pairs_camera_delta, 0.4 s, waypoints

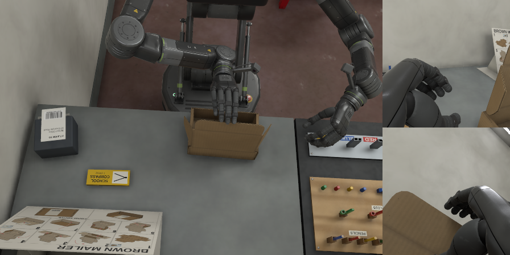R 107 -20 1029, -2 100 -7, 2 -7 -100, 79, tips 15 0 125, 21 94 126, 4 94 126, -13 95 121, -28 95 107. L 348 10 1106, -80 39 46, 7 -70 71, 35, tips 15 -22 125, 21 -72 125, 4 -72 125, -12 -72 122, -27 -75 109. Base. Camera 1920, 3 -41 -91

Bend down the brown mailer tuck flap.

R: position x=+1 y=+6 z=+23 rotation rx=+0.0 ry=+0.1 rz=+0.1 grip=+1 thumb thumb_x=+0 thumb_y=+0 thumb_z=+0 index index_x=+0 index_y=+0 index_z=+0 middle middle_x=+0 middle_y=+0 middle_z=+0 ring ring_x=+0 ring_y=+0 ring_z=+0 little little_x=+0 little_y=+0 little_z=+1 | L: position x=+0 y=+0 z=+0 rotation rx=-0.1 ry=+0.1 rz=+0.0 grip=+1 thumb thumb_x=+0 thumb_y=+0 thumb_z=+0 index index_x=+0 index_y=+0 index_z=+0 middle middle_x=+0 middle_y=+1 middle_z=+0 ring ring_x=+0 ring_y=+1 ring_z=+0 little little_x=+0 little_y=+0 little_z=+0 | base forward=+0 left=+0 turn_left=+0.0
